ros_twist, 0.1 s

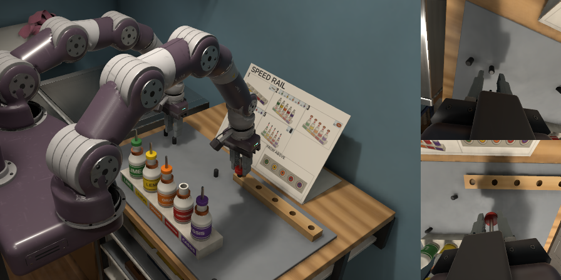R 550 -91 993, 11 2 -99, 20 -98 0, 29. L 566 266 917, -1 0 -100, 16 -99 0, 32. Base. Camera -188 -831 1806, 53 63 -57, 78 -62 4

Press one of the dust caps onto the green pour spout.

right_twist: {linear: {x: -0.206, y: 0.018, z: 0.094}, angular: {x: -0.05, y: 0.00, z: 0.19}}
right_gripper: {position: 0.000}
left_twist: {linear: {x: 0.000, y: 0.000, z: 0.000}, angular: {x: 0.00, y: 0.00, z: 0.00}}
left_gripper: {position: 0.032}
cmd_vel: {linear: {x: 0.000, y: 0.000}, angular: {z: 0.00}}
